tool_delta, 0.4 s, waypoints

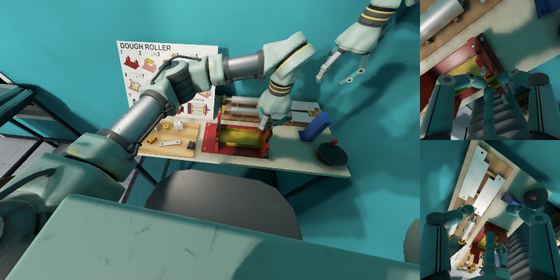R 416 280 458, 0 100 0, -12 0 -99, 66, tips 0 -41 146, 35 21 147, -35 20 147. L 208 394 337, 10 99 0, 98 -10 -14, 17, tips 0 22 133, 10 -9 129, -10 -9 130. Base. Camera 510, 0 83 56, 100 0 0

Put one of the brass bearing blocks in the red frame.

R500500500t500500500i500500500m500500500 L500499513500500500486t500494497i500503499m501503499 B500500500
